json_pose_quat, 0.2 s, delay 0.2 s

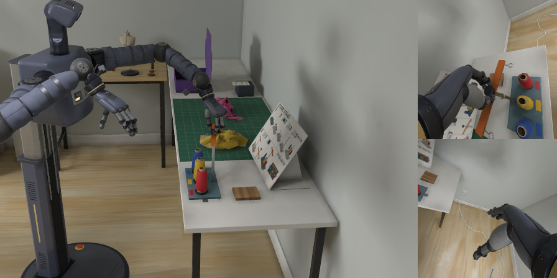R 439 -321 1248, 0 0 -100, 100 0 0, 96, tips 15 -12 123, 21 106 124, 4 106 125, -13 107 122, -28 104 102. L 637 199 1049, -1 0 -100, -85 53 1, 19, tips 16 -29 124, 24 -63 125, 6 -64 125, -10 -43 56, -22 -42 51. Base. Camera 1103 -1666 1903, -23 88 -42, 96 26 2
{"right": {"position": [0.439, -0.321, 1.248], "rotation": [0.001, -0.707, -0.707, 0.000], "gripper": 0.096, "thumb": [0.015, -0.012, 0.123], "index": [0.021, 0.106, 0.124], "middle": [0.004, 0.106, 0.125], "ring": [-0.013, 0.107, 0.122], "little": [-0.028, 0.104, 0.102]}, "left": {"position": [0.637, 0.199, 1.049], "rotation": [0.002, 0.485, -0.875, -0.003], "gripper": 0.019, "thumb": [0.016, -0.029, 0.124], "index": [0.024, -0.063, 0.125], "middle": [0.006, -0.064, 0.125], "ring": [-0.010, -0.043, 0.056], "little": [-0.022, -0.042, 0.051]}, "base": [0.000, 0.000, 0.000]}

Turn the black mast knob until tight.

{"right": {"position": [0.440, -0.321, 1.248]}, "left": {"position": [0.637, 0.199, 1.050], "rotation": [0.001, 0.224, -0.975, 0.000], "gripper": 0.004, "thumb": [0.015, -0.050, 0.117], "index": [0.022, -0.052, 0.121], "middle": [0.006, -0.053, 0.121], "little": [-0.021, -0.041, 0.051]}}
